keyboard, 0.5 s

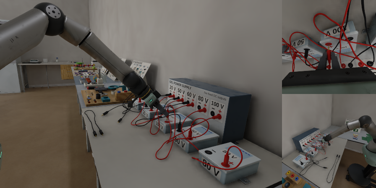R 121 278 739, 72 69 4, -6 1 100, 13. Base. Camera 375, 1 25 97, 100 -3 0

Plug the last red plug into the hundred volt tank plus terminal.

> f10 w1 x13
